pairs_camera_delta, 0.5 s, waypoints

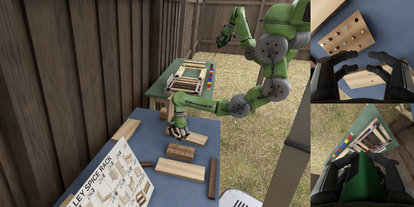R 511 -464 1621, -22 60 77, -88 22 -42, 18, tips 19 -16 145, 18 18 145, -18 18 145, -18 -18 145. L 136 205 1240, 2 92 40, -65 -30 70, 21, tips 18 20 131, 18 -17 130, -18 -17 130, -18 17 131. Base. Camera 790, 3 -90 -43

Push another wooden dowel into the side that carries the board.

R: position x=+1 y=-2 z=+0 grip=-15 thumb thumb_x=-1 thumb_y=+29 thumb_z=-16 index index_x=+0 index_y=-41 index_z=-26 middle middle_x=+0 middle_y=-42 middle_z=-27 ring ring_x=+4 ring_y=+41 ring_z=-25 | L: position x=+8 y=+7 z=-10 rotation rx=+10.2 ry=-4.1 rz=-8.4 grip=-2 thumb thumb_x=+0 thumb_y=-2 thumb_z=+0 index index_x=+0 index_y=-1 index_z=+0 middle middle_x=+0 middle_y=-1 middle_z=+0 ring ring_x=+0 ring_y=+0 ring_z=+0 | base forward=+0 left=+0 turn_left=+0.0
